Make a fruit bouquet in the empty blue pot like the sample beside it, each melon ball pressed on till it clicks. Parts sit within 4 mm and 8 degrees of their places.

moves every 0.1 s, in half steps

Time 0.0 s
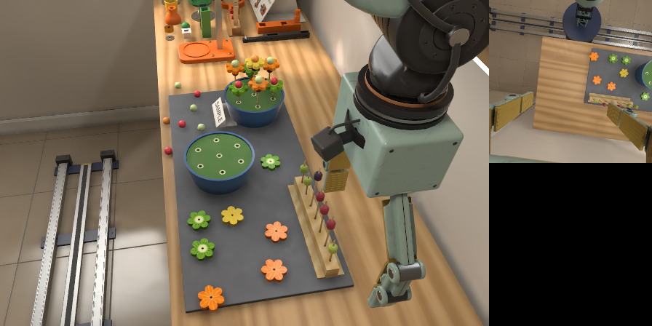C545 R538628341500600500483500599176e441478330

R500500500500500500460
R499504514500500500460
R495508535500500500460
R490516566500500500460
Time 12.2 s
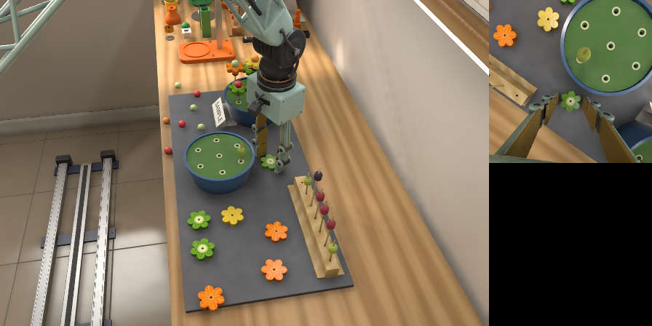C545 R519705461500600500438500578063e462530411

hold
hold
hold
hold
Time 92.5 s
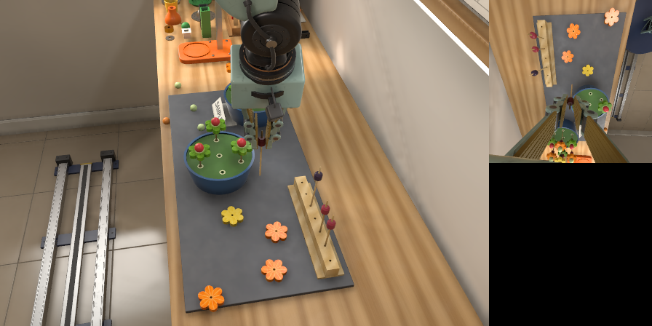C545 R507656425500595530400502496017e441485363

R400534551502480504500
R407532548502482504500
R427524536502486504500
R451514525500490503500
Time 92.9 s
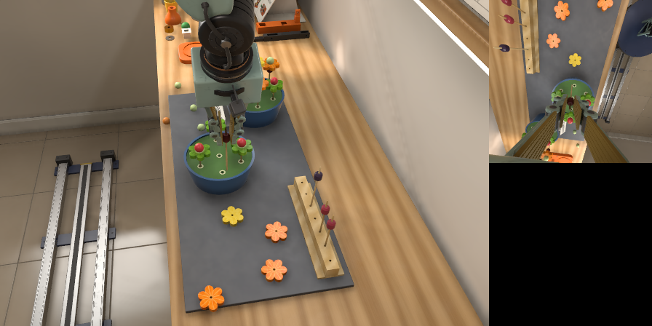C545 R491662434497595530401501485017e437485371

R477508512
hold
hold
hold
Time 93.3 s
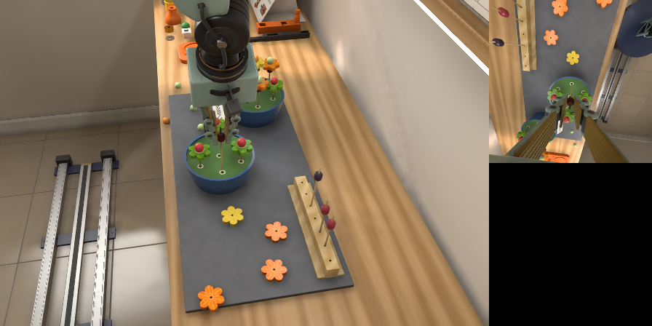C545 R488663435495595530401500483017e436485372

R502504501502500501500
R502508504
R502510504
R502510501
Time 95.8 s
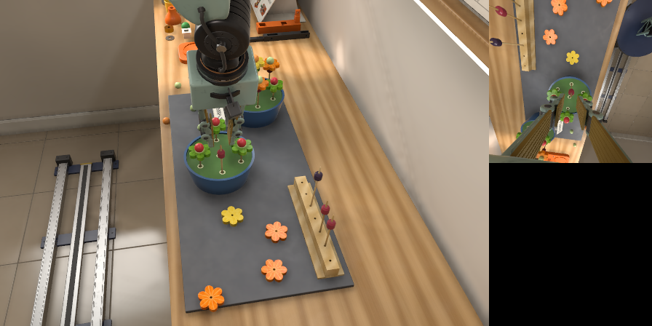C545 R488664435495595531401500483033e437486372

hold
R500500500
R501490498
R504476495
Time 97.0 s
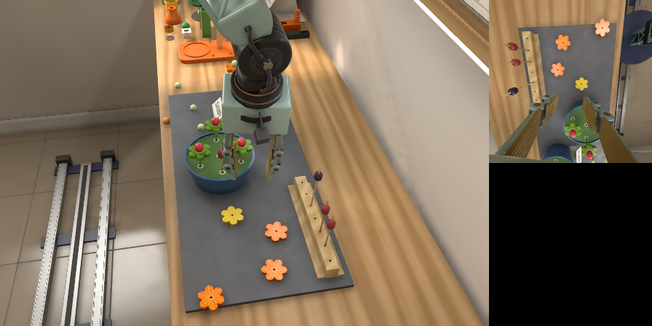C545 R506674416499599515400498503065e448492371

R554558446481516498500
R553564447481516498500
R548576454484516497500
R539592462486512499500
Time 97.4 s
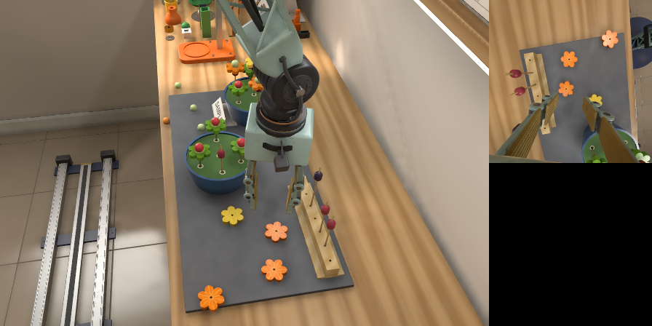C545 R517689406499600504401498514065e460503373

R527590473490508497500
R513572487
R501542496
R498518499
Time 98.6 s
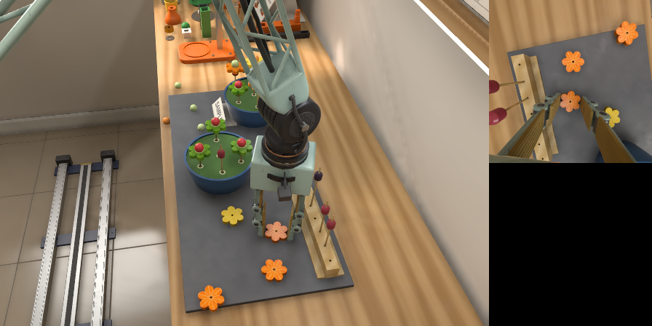C545 R520706403500600500401500517050e472516378

hold
hold
hold
R500500500500500500497
hold
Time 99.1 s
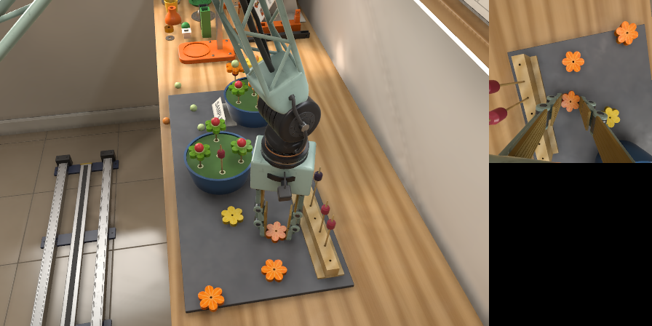C545 R520706403500600500401500517046e472516378

hold
hold
hold
R499478502
R495452506500498500500
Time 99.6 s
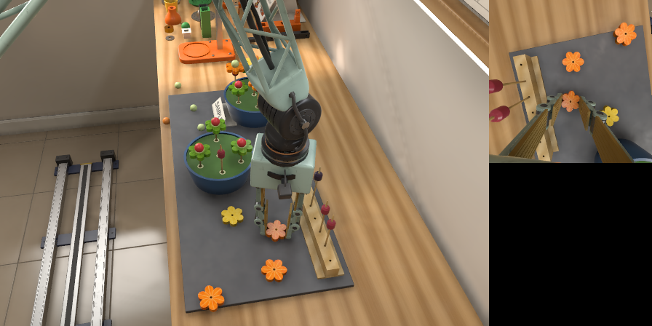C545 R519703403500600500401500517045e471515378

R483416517500494500500
R469398532500490500500
R454392548499486502500
R442402559499484502500
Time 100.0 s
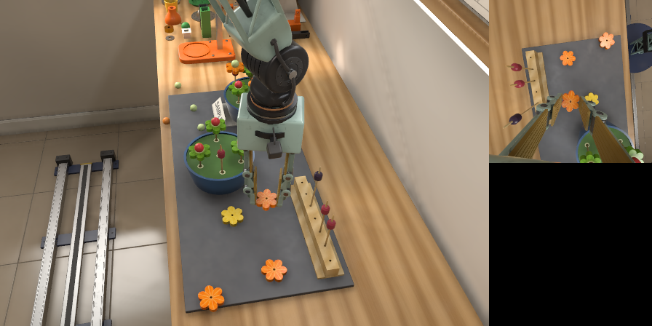C545 R512681411501600500400501508045e456501377

R436416567499482502500
R431420570500480503500
R428426573500478503500
R429430572500478503500
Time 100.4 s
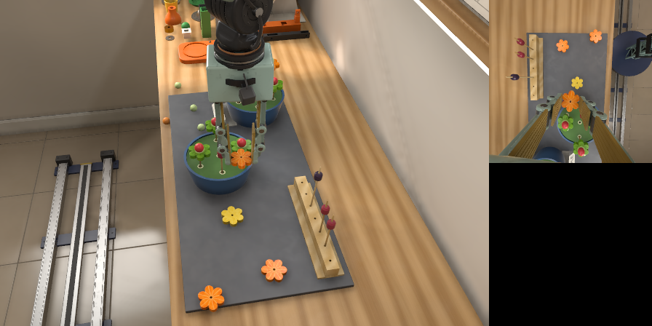C545 R499666424502600500400502495045e438490380

R436450564500480503500
R449476554501484506500
R468510536501490506500
R485528516
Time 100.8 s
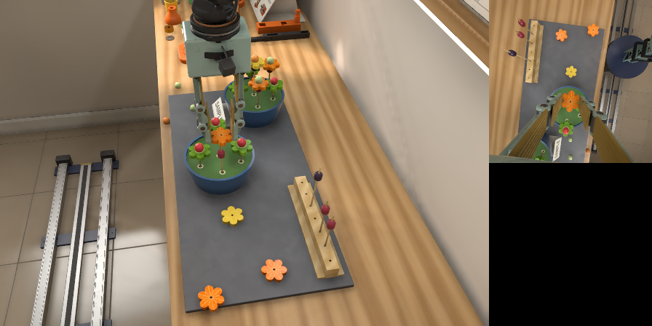C545 R487661436501600499401501483045e430487384

R496526505
R499512502
R500500500
hold
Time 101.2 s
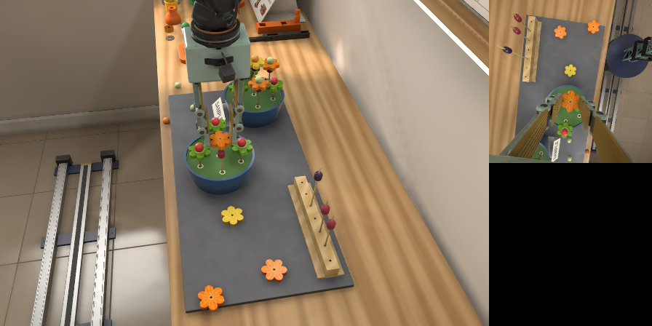C545 R487663436500600500401500483045e431488386

hold
hold
R500506500
R500514500
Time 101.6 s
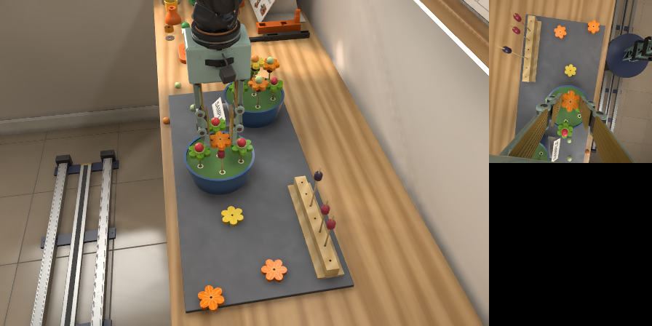C545 R487664436500600500401500484045e432489386

R500518500
R500520500
R500524500
R500528500
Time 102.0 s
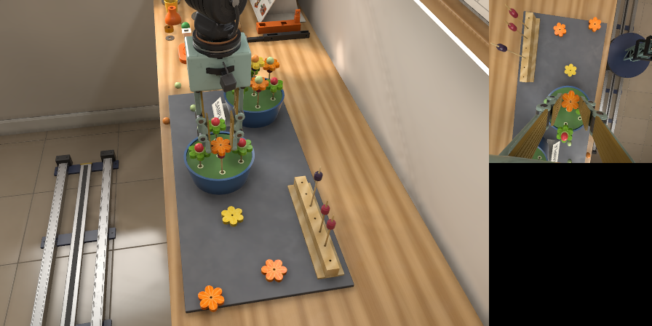C545 R487668436500600500401500484045e434491388

R500518500
hold
hold
hold
R500500500500500500517
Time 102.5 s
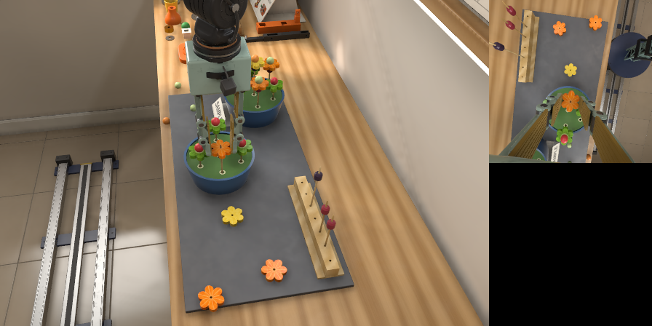C545 R487671436500600500401500484045e435492389

hold
hold
hold
hold
hold
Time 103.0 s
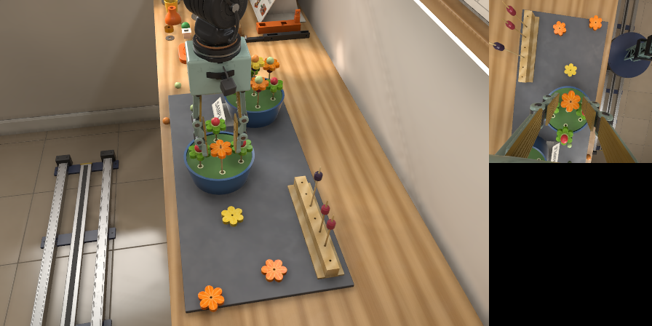C545 R487671436500600500401500484062e435492389

R500484500
R500460500
R498454499
R500476500
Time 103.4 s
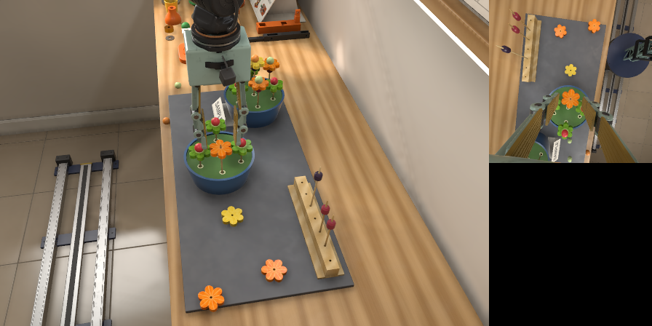C545 R487664436500600500401500484062e432489386

hold
R500502500
hold
R499490502
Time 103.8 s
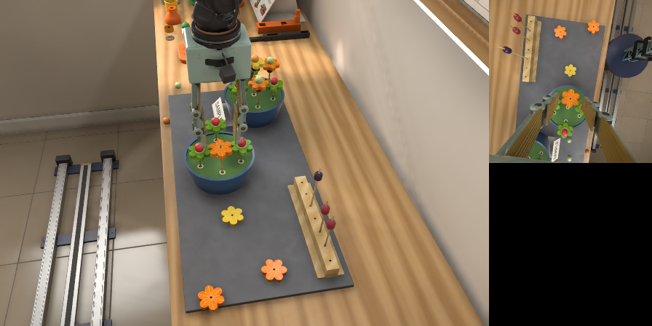C545 R487664436500600500401500484062e431488385

R498474509500502500500
R493468525500510500500
R484476551500522500500
R477494576500532500473
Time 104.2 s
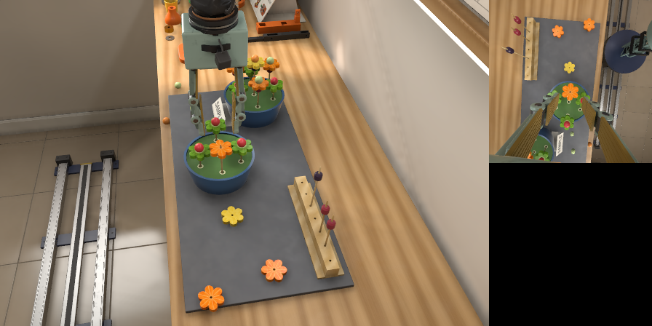C545 R486658442500600500400500492062e428487386

R472508593500538500500
R472518601500542500500
R470520604500542500500
R468524603503542500500
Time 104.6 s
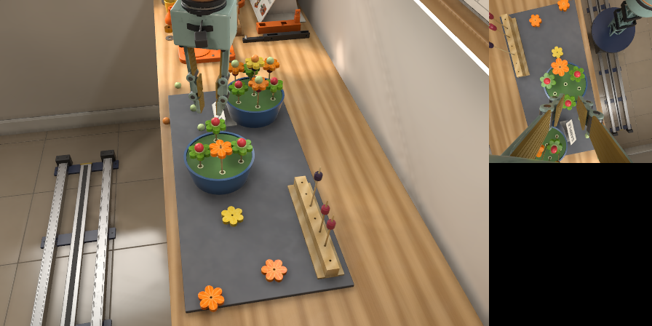C545 R479661463500600498402500522035e426493400

R471528603503542500500
R472538598504540501500
R472552595506538499500
R476570584504534498500
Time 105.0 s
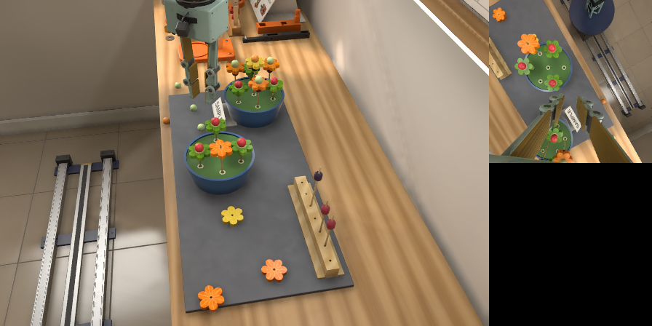C545 R473669484500600498414501550035e425503415

R480588569504528498500
R487606551506522499500
R492612529506514499500
R496600515
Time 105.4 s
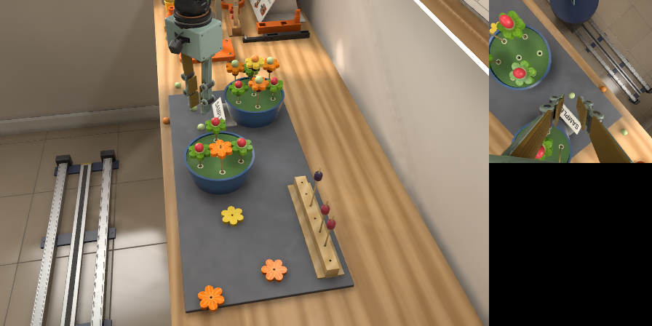C545 R470687495500600498423501564035e427519429

R499574504
R501542498
hold
hold
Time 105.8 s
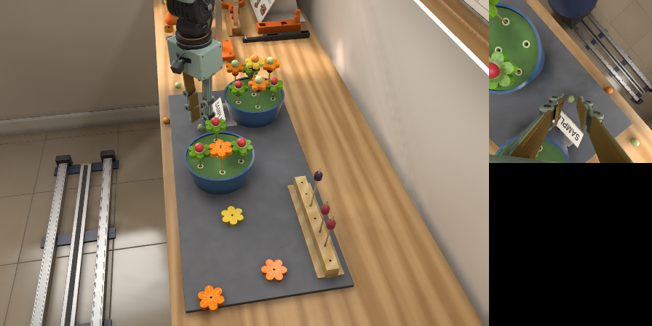C545 R470701496500600499424501565035e430525433

hold
hold
R500522500
R500538500500500500484
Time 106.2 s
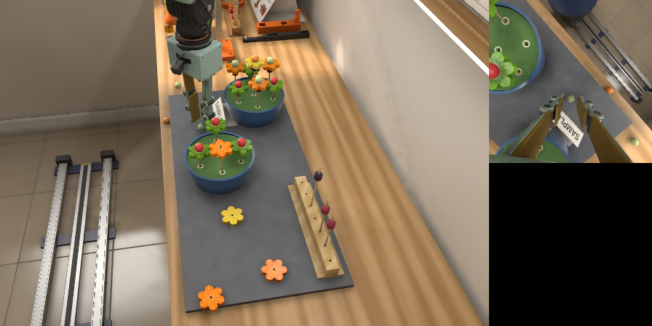C545 R470702496500600500424500565035e430525433

R500534500
hold
hold
hold
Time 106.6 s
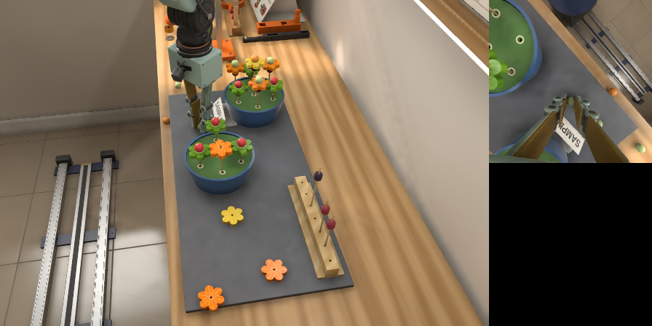C545 R470706496500600500424500565020e431528435

hold
R500476500
R500448500
R500408500
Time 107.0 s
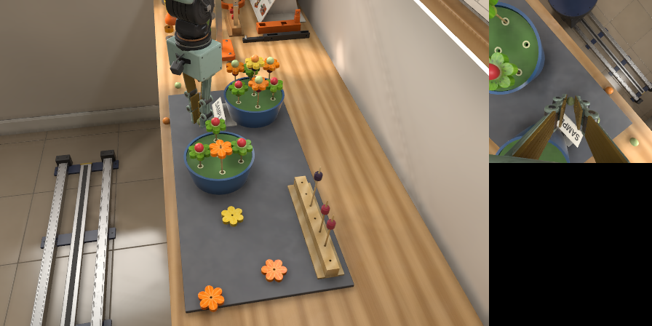C545 R470701496500600500424500565020e430524433

R500384500
R503368490
R507370475
R517390447
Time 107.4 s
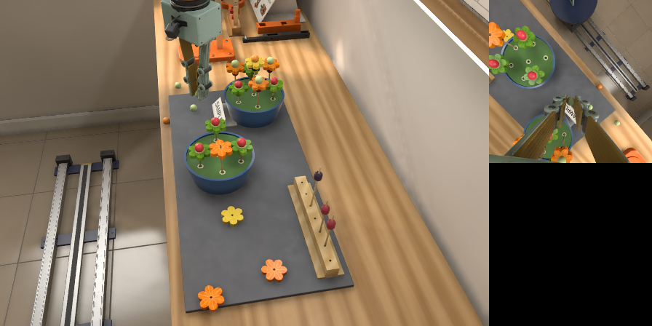C545 R471671492501600501424500565020e424508421

R525410418
R534442391
R536470375
R539496369
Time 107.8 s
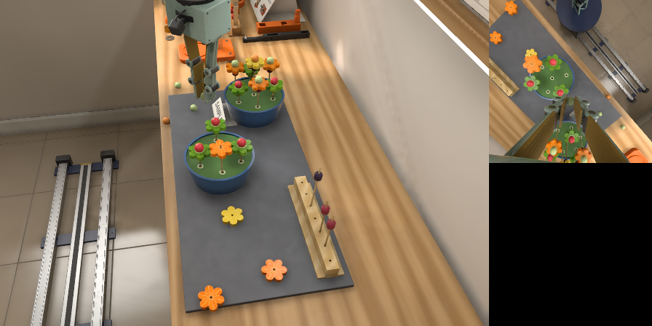C545 R477660469501600502424499564020e424495403

R540508368
R539514369
R536512375
R528510402
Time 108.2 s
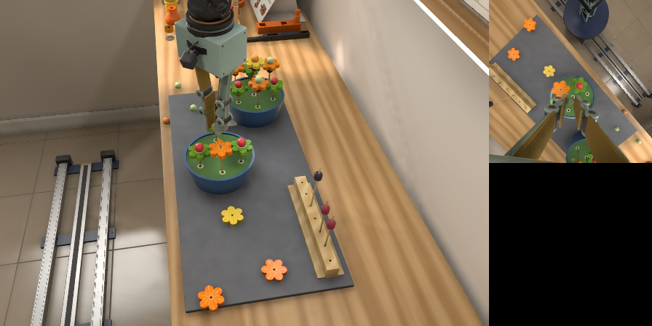C545 R484662445500600502424499564020e429489389

R520508434
R511504468
hold
hold
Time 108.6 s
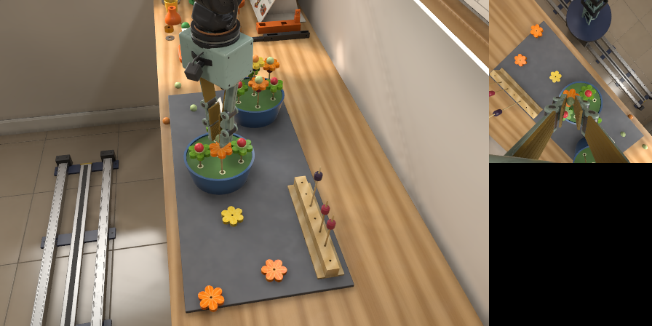C545 R487663436500600501424499565020e431488385

R498502499497500500500
hold
hold
R502506501
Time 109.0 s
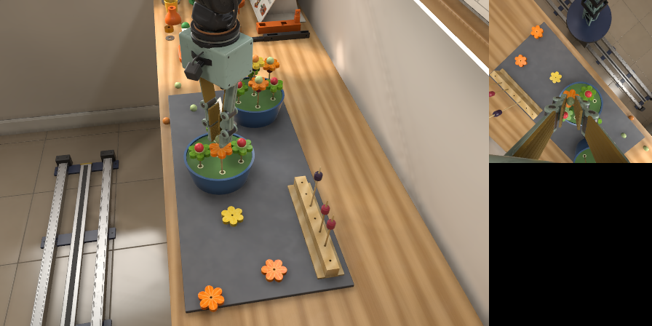C545 R487663436500600500424500565020e431488385

R502512501
R500516500
R498516499
R500514500
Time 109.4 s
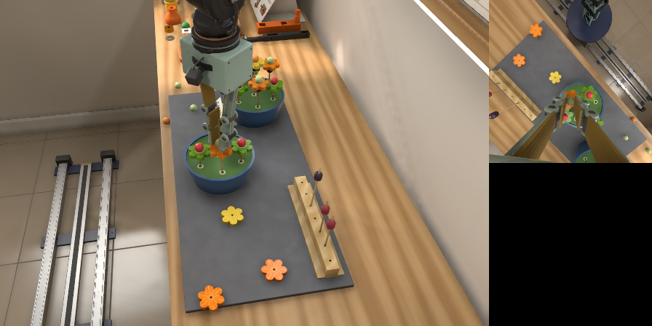C545 R487667436500600500424500565020e433490387

R500512500
R500506500
hold
hold
hold
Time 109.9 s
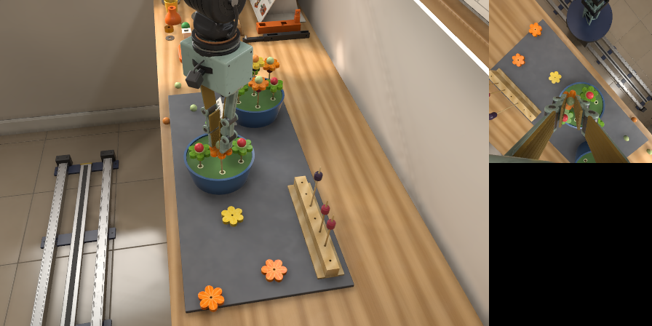C545 R487668436500600500424500565020e433490387

R500500500500500500509
hold
hold
hold
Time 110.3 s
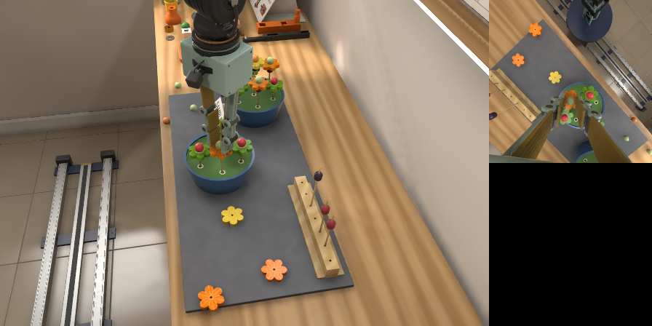C545 R487668436500600500424500565029e433490387

R500490500
R500474500
R500468500
hold
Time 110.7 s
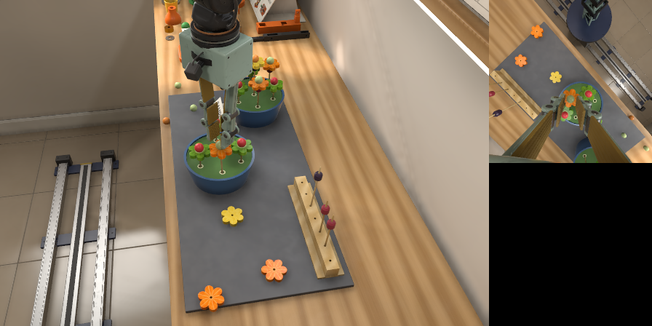C545 R487663436500600500424500565029e431488385

hold
hold
hold
R500500500500500500471
hold
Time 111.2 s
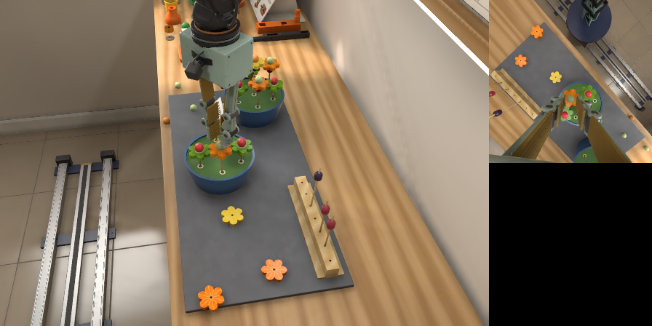C545 R487663436500600500424500565029e431488385

hold
hold
hold
hold
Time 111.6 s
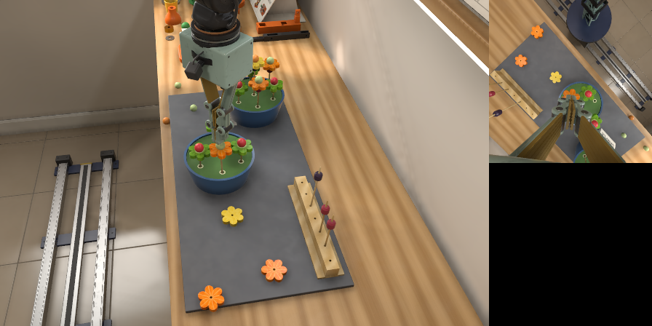C545 R487663436500600500424500565000e431488385

hold
R500506500
R500514500
R498518499
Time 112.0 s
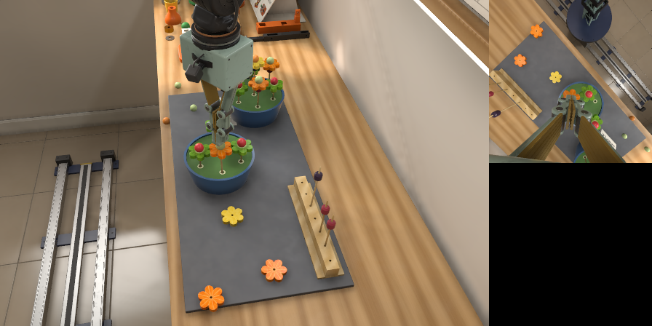C545 R487665436500600500424500565000e432489386

R498518499
R498520499
R498524499
hold
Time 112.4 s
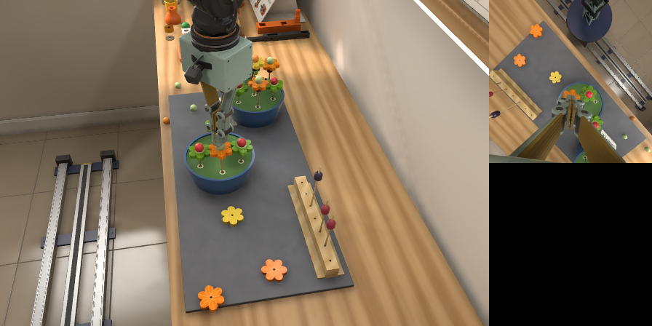C545 R487665436500600500424500565000e432489386

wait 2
R500514500
R502504501
R503502505
R505504509
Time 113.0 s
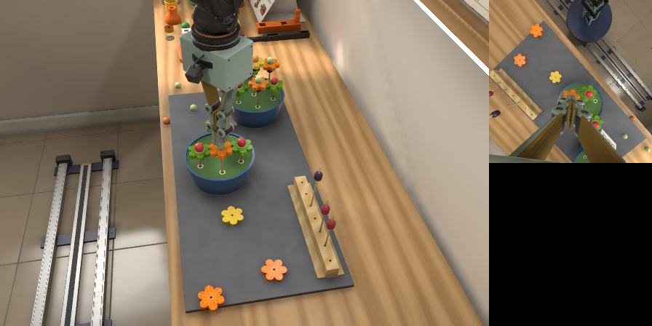C545 R487665437500600500424500565000e432489386

R504504508
hold
hold
hold
R501498498
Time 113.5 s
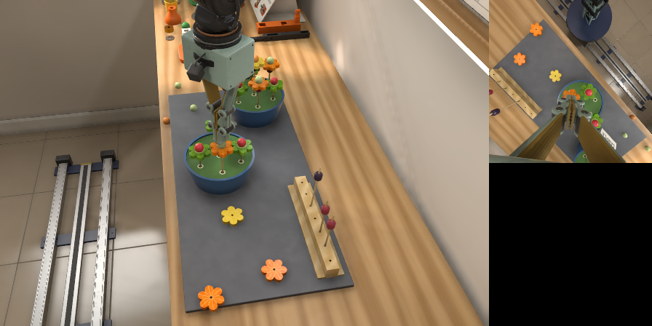C545 R488665438500600500424500565000e432490387

R504482498
R509464495501498498500
R527454483503494497500
R545458467505490497534
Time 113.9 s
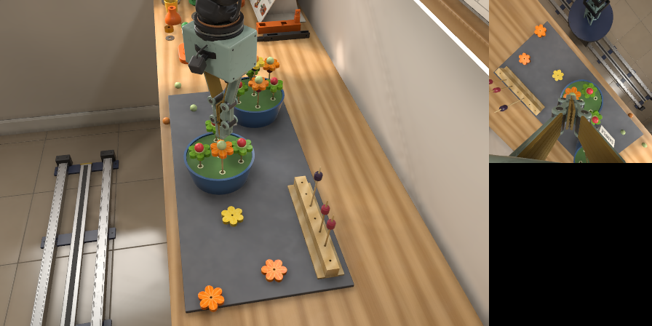C545 R491659436501600501422500563000e430486383

R563480453508486496500
R574498447509484495500
R578508445508484493500
R578508445509484492500
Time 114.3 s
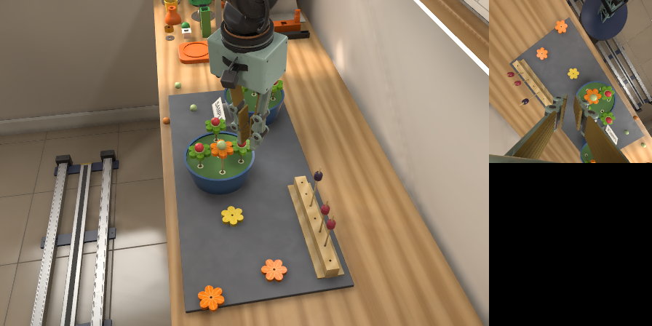C545 R505657425503600508416499554026e436486373

R576506443509482492500
R578508442509482492500
R578510445509484492500
R578510445509484492500
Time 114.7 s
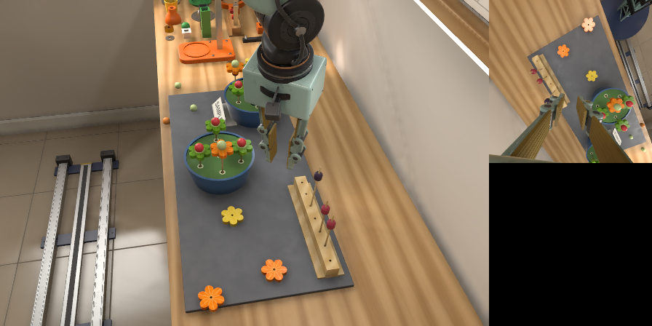C545 R522658413506599516409499542034e446488364

R578508445509484492500
R575510445509484495500
R569522450509484495500
R559538458508488493500
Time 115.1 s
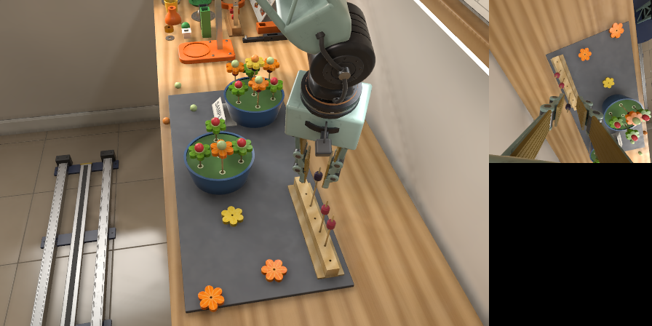C545 R538661401506597524405498530034e457493354

R537544473504492495500
R516542490
R504528498500500497500
hold
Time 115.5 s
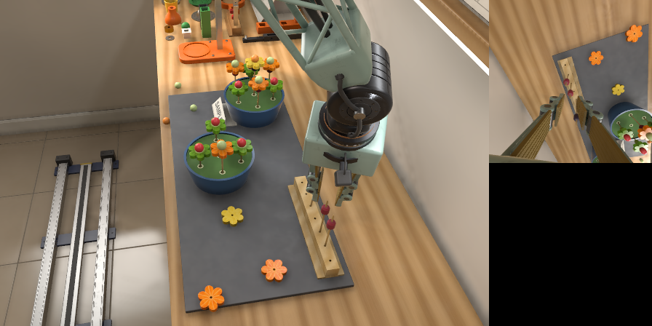C545 R544669398506596527403499526034e464499353

hold
hold
R500528503
R502552504
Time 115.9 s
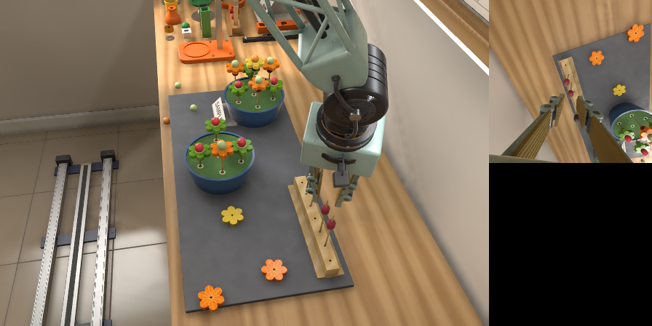C545 R543670398507596527404500526034e465499353

R503560503
R500544500
R500520500
R500508500
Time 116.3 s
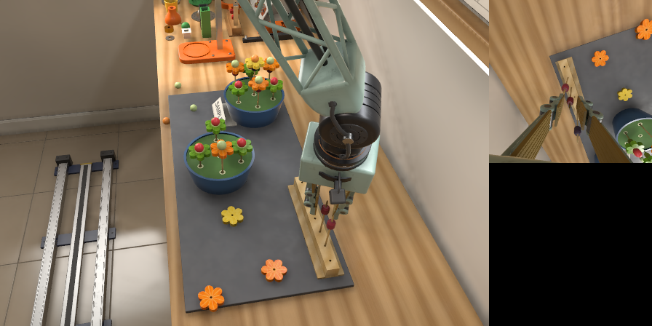C545 R544680398507596526404500526034e470505355

hold
R500500500500500500481
hold
R500500500
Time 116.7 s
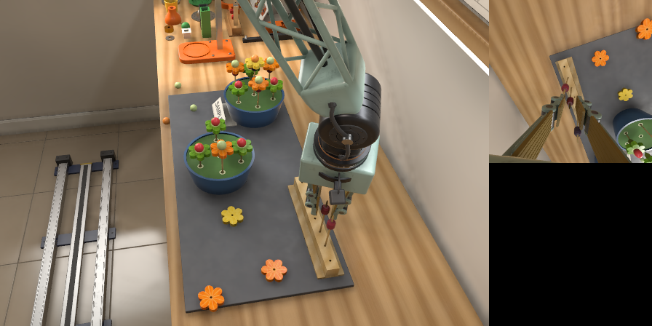C545 R544681398507596526404500526029e470505355

hold
hold
hold
R500478500500500500496
R500450500
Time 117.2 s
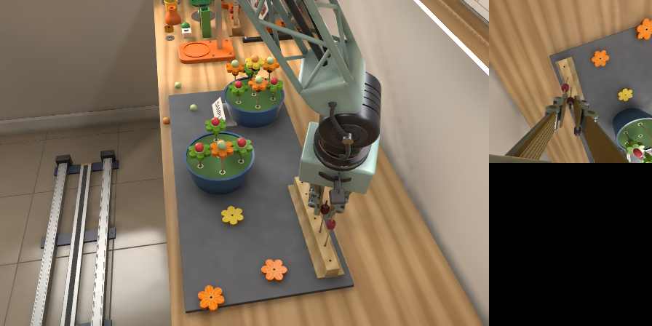C545 R544679398507596527404500526018e469504355

R495416503
R492400514500498500500
R470404537499492502500
R451422564499486502500
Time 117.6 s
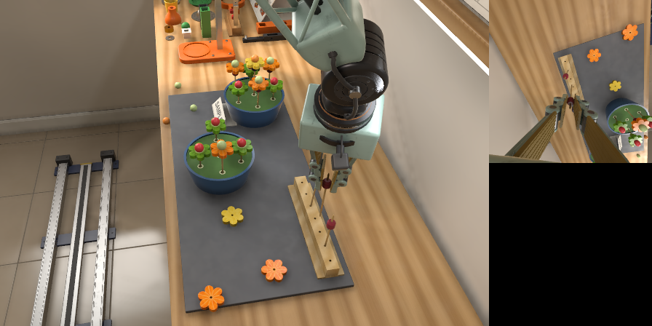C545 R541660401507596527403500525017e457493353

R437448585499482502500
R429462594502480501500
R427470598503480503500
R427470598503480503500
